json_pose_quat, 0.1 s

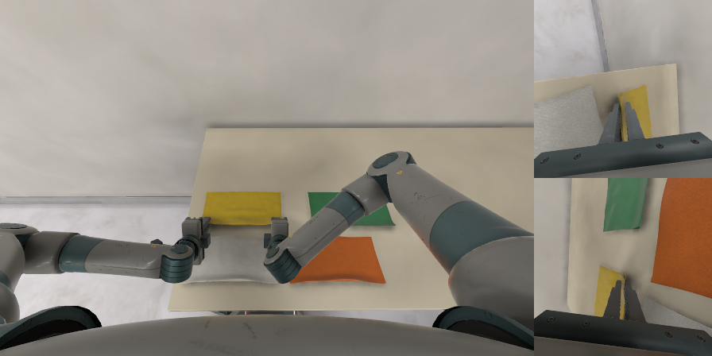R 445 -34 827, 71 0 -71, -71 0 -71, 9. L 445 214 827, 71 0 -71, 71 0 71, 13. Base. Head 0 55. Camera 127 2 1560, 57 0 -82, 0 -100 0
{"right": {"position": [0.445, -0.034, 0.827], "rotation": [0.272, -0.653, 0.653, -0.269], "gripper": 0.009}, "left": {"position": [0.445, 0.214, 0.827], "rotation": [0.272, 0.654, 0.653, 0.269], "gripper": 0.013}, "base": [0.000, 0.000, 0.000], "head": [0.001, 0.959]}

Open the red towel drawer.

{"right": {"gripper": 0.020}, "left": {"position": [0.444, 0.214, 0.827], "gripper": 0.020}}
